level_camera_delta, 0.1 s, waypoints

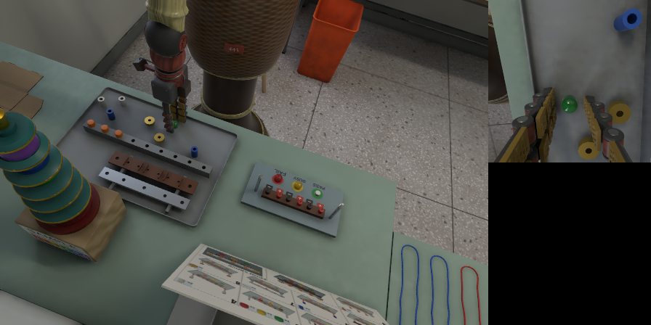R -103 715 567, 0 100 1, -37 1 -93, 35. Base. Camera 743, 11 84 53, 99 -13 0

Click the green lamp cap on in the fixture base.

R500499500500500500465 B501501500
